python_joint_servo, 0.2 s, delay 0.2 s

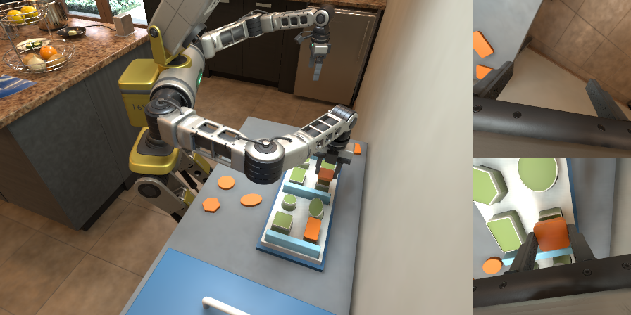R joints 90 34 -92 79 -90 88 -26, 525 -187 108, 0 0 -100, 94 -33 0, 45. L joints 98 41 -82 71 91 -105 31, 535 275 231, 0 0 -100, 0 100 0, 110. Torso joints 355. Base. Camera 266 -842 767, -3 74 -68, 100 4 0
right.servo_j([1.569, 0.601, -1.610, 1.382, -1.567, 1.534, -0.450])
right.gripper.move(0.045)
left.servo_j([1.712, 0.710, -1.424, 1.238, 1.596, -1.831, 0.541])
left.gripper.move(0.110)
torso.move(0.355)
base.move(0.000, 0.000, 0.000)

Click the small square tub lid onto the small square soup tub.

right.servo_j([1.533, 0.601, -1.622, 1.379, -1.590, 1.496, -0.451])
right.gripper.move(0.035)
